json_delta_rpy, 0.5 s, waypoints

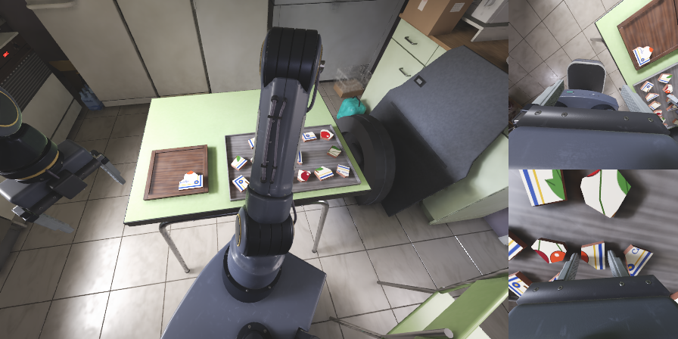R 179 -561 27, 0 0 -100, -63 -77 0, 55. L 373 -59 318, 0 0 -100, 0 -100 0, 110. Base. Head -60 55. Camera 7 -64 686, 28 -49 -82, -87 -49 0

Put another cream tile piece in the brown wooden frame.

{"right": {"position": {"x": -0.1, "y": -0.4, "z": 0.3}, "rotation": {"roll": -0.1, "pitch": -0.4, "yaw": -0.4}, "grip": 0.30}, "left": {"position": {"x": -0.4, "y": 0.6, "z": -0.4}}, "base": {"forward": -0.1, "left": -0.1, "turn_left": 0.0}, "head": {"pan": 1.0, "tilt": 0.0}}
